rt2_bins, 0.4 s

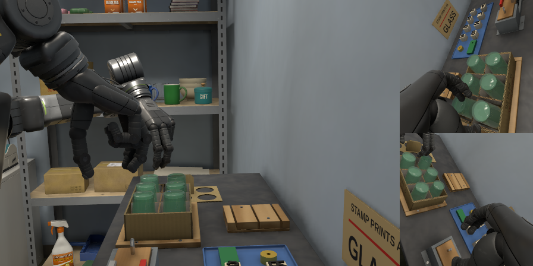R 436 -248 194, 0 0 -100, 81 59 0, 47, tips 15 16 124, 24 78 126, 6 78 126, -10 40 66, -21 39 60. L 460 72 126, -1 1 -100, -67 74 1, 47, tips 15 -16 124, 24 -77 125, 6 -78 125, -10 -41 60, -22 -40 54. Base. Camera 552 -802 328, 2 99 -16, 100 -3 -2

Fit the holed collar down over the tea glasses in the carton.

0 128 129 128 128 128 128 130 128 128 128 128 128 128 128 128 128 128 128 128 128 128 128 149 171 122 124 125 71 132 128 128 128 128 128 128 128 128 128 128 129 131 128 129 131 128 128 128
